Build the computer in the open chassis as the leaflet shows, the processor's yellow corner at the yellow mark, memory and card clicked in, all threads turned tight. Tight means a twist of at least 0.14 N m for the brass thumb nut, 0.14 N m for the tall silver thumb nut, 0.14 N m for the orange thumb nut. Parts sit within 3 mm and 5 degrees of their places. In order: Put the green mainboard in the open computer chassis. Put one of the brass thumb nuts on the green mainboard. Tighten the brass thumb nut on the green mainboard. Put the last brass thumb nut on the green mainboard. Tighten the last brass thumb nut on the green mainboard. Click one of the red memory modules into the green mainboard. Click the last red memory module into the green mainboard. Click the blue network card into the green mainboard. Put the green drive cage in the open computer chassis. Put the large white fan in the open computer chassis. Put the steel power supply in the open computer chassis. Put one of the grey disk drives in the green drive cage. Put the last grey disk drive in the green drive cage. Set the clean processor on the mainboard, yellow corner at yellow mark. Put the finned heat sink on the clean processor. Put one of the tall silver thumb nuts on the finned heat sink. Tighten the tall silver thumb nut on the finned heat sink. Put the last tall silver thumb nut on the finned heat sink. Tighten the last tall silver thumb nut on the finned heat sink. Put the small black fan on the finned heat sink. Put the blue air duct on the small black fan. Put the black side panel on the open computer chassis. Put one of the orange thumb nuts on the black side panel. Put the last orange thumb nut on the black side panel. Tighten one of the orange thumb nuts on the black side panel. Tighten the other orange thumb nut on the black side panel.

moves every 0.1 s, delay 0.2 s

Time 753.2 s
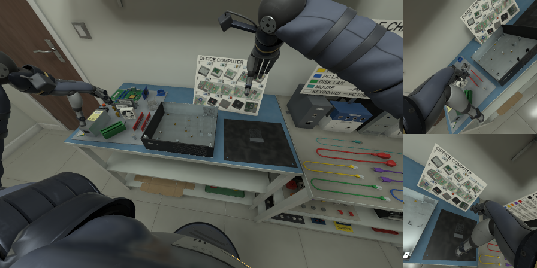C551 R541561359500600500536500593096t515488623i521606624m504606625r487607622l472604602e594537288 L411579342500600500464500407096t515512623i521394624m504394625r487393622l472396602e374584268

hold
B500500502
B500500508
B500500516
B500500524
L499500499 B500500531
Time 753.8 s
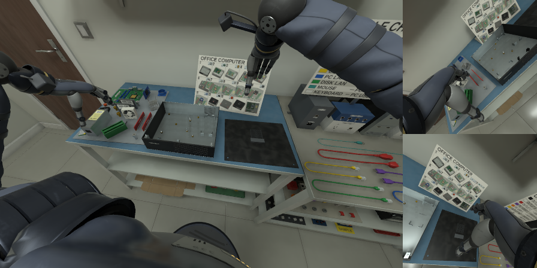C551 R541561359500600500536500593096t515488623i521606624m504606625r487607622l472604602e593537288 L411579341500600500464500407096t515512623i521394624m504394625r487393622l472396602e374584268

L499500499 B500500538
R499500500 B500500545
B500500551
L499500500 B500500557
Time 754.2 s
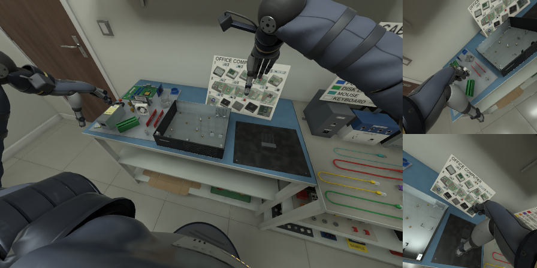C551 R541561359500600500536500593096t515488623i521606624m504606625r487607622l472604602e593537288 L410579341500600500464500407096t515512623i521394624m504394625r487393622l472396602e374585268

R499499500 B500500563
L499500499 B500500568
B500500572
B500500575
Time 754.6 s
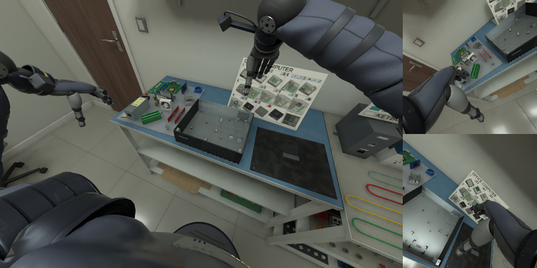C551 R541561359500600500536500593096t515488623i521606624m504606625r487607622l472604602e593537288 L410579341500600500464500407096t515512623i521394624m504394625r487393622l472396602e374585268

B500500578
B500500581
R499500499 B500500583
B500500584
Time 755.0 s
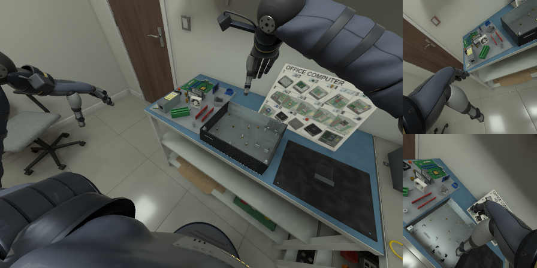C551 R541561359500600500536500593096t515488623i521606624m504606625r487607622l472604602e593537288 L410579341500600500464500407096t515512623i521394624m504394625r487393622l472396602e374585268

B500500584
B500500583
B500500582
R501500500 B500500580
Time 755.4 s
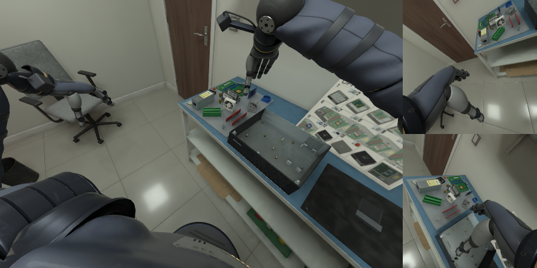C551 R540561359500600500536500593096t515488623i521606624m504606625r487607622l472604602e593537288 L410579341500600500464500407096t515512623i521394624m504394625r487393622l472396602e374585268

B500500578
B500500574
B500500570
B500500565
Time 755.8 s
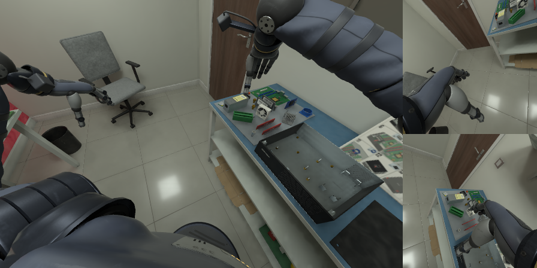C551 R540561359500600500536500593096t515488623i521606624m504606625r487607622l472604602e593537288 L410579341500600500464500407096t515512623i521394624m504394625r487393622l472396602e374585268

B500500560
B500500554
B500500548
R501499499 B500500541
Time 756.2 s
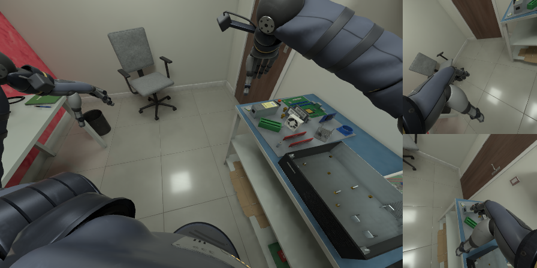C551 R541561359500600500536500593096t515488623i521606624m504606625r487607622l472604602e593537288 L410579341500600500464500407096t515512623i521394624m504394625r487393622l472396602e374585268

R502499499 L501499500 B500500534
B500500527
B500500520
L501500500 B500500512
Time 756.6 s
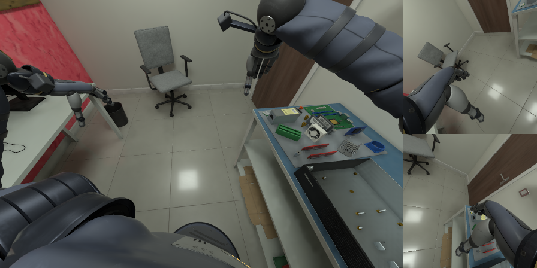C551 R541561359500600500536500593096t515488623i521606624m504606625r487607622l472604602e593537288 L410579341500600500464500407096t515512623i521394624m504394625r487393622l472396602e374585268

R501501500 L502500501 B501500504
B506500500
R502500500 B516500499
B527500499
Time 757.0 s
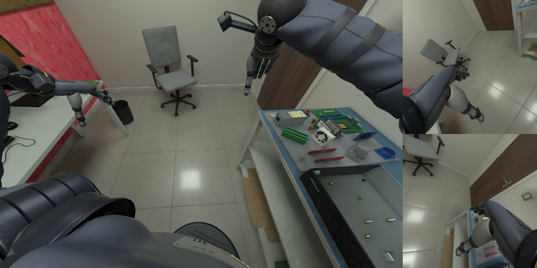C551 R541561359500600500536500593096t515488623i521606624m504606625r487607622l472604602e594537289 L411579342500600500464500407096t515512623i521394624m504394625r487393622l472396602e374584269

B538500500
B546500500
B554500500
B560500500
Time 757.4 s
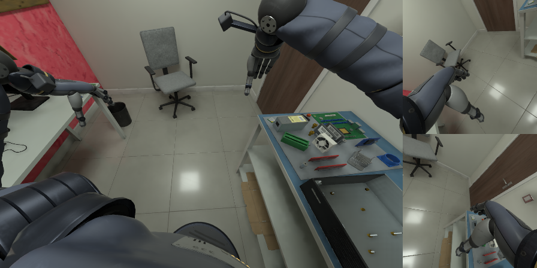C551 R541561359500600500536500593096t515488623i521606624m504606625r487607622l472604602e594537288 L411579342500600500464500407096t515512623i521394624m504394625r487393622l472396602e374584269

B564500500
B566500500
B567500500
B566500500
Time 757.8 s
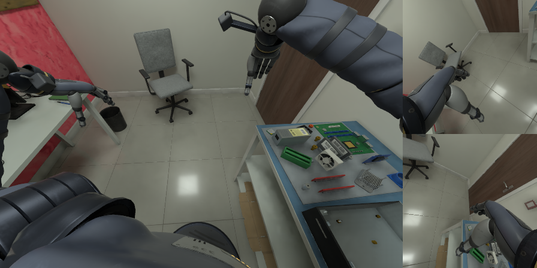C551 R541561359500600500536500593096t515488623i521606624m504606625r487607622l472604602e594537288 L411579342500600500464500407096t515512623i521394624m504394625r487393622l472396602e374584268

B563500500
B558500500
B551500500
B543500500
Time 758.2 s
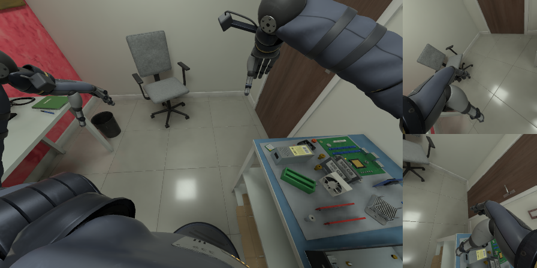C551 R541561358500600500536500593096t515488623i521606624m504606625r487607622l472604602e593537287 L411579341500600500464500407096t515512623i521394624m504394625r487393622l472396602e374584268

B534500500
B523500500
B512500500
B504500498
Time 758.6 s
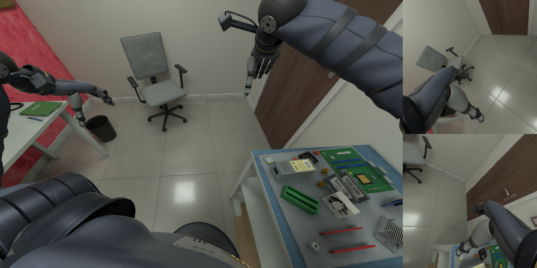C551 R541561358500600500536500593096t515488623i521606624m504606625r487607622l472604602e593537287 L411579341500600500464500407096t515512623i521394624m504394625r487393622l472396602e373584267

B500500495
B499500490
B500500484
R501501501 B500500477
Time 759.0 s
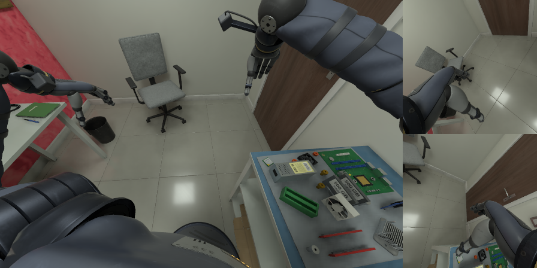C551 R541560359500600500536500593096t515488623i521606624m504606625r487607622l472604602e594537288 L411579342500600500464500407096t515512623i521394624m504394625r487393622l472396602e374584269

B500500472
R501500499 B500500467
B500500463
L501500500 B500500458
